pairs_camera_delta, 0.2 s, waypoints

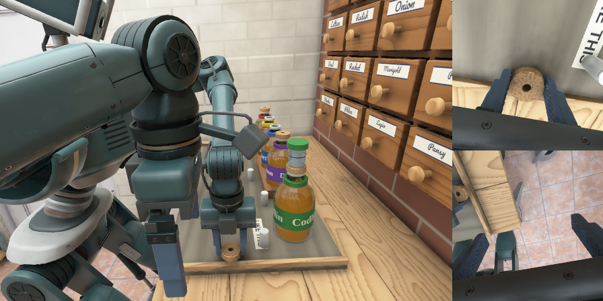R -50 110 292, 5 92 38, 0 38 -93, 110. L 11 217 531, 6 92 38, 100 -5 -5, 43. Base. Camera 443, -5 -92 -38

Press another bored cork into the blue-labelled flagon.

R: position x=+0 y=+0 z=+0 | L: position x=+0 y=-4 z=-1 grip=-5 | base forward=+0 left=+0 turn_left=+0.0
